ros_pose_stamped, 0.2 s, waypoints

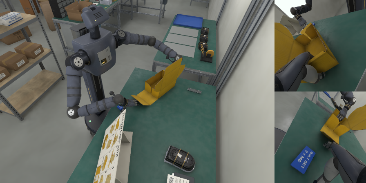R 424 -112 808, -1 -6 -100, 15 99 -6, 96, tips 15 -30 112, 21 125 111, 4 127 112, -12 125 110, -29 120 89. L 508 370 816, 2 2 -100, 12 99 2, 10, tips 15 -34 125, 20 -57 124, 4 -61 124, -13 -64 121, -27 -60 109. Base. Camera 909 -684 1797, -40 56 -72, 80 59 2
right_pose: {position: {x: 0.4240, y: -0.1122, z: 0.8077}, orientation: {x: -0.078, y: -0.996, z: 0.032, w: 0.000}}
right_gripper: {position: 0.0960}
right_thumb: {thumb_x: 0.0149, thumb_y: -0.0302, thumb_z: 0.1118}
right_index: {index_x: 0.0211, index_y: 0.1254, index_z: 0.1106}
right_middle: {middle_x: 0.0043, middle_y: 0.1266, middle_z: 0.1117}
right_ring: {ring_x: -0.0120, ring_y: 0.1245, ring_z: 0.1100}
right_little: {little_x: -0.0291, little_y: 0.1198, little_z: 0.0894}
left_pose: {position: {x: 0.5079, y: 0.3705, z: 0.8162}, orientation: {x: 0.058, y: 0.998, z: 0.011, w: 0.010}}
left_gripper: {position: 0.0099}
left_thumb: {thumb_x: 0.0150, thumb_y: -0.0338, thumb_z: 0.1247}
left_index: {index_x: 0.0204, index_y: -0.0565, index_z: 0.1235}
left_middle: {middle_x: 0.0042, middle_y: -0.0609, middle_z: 0.1240}
left_ring: {ring_x: -0.0126, ring_y: -0.0639, ring_z: 0.1210}
left_little: {little_x: -0.0272, little_y: -0.0596, little_z: 0.1094}
base: {forward: 0.0000, left: 0.0000, turn_left: 0.000}

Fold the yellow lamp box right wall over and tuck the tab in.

right_pose: {position: {x: 0.4292, y: -0.0770, z: 0.7989}, orientation: {x: -0.078, y: -0.997, z: 0.008, w: -0.001}}
right_thumb: {thumb_x: 0.0149, thumb_y: -0.0310, thumb_z: 0.1109}
right_index: {index_x: 0.0211, index_y: 0.1234, index_z: 0.1126}
right_middle: {middle_x: 0.0043, middle_y: 0.1242, middle_z: 0.1131}
right_ring: {ring_x: -0.0121, ring_y: 0.1235, ring_z: 0.1113}
right_little: {little_x: -0.0291, little_y: 0.1194, little_z: 0.0900}
left_pose: {position: {x: 0.5074, y: 0.3733, z: 0.8037}, orientation: {x: 0.055, y: 0.998, z: 0.011, w: -0.002}}
left_thumb: {thumb_x: 0.0152, thumb_y: -0.0384, thumb_z: 0.1237}
left_index: {index_x: 0.0205, index_y: -0.0596, index_z: 0.1242}
left_middle: {middle_x: 0.0039, middle_y: -0.0615, middle_z: 0.1243}
left_little: {little_x: -0.0271, little_y: -0.0596, little_z: 0.1094}
base: {forward: -0.0001, left: 0.0000, turn_left: 0.000}
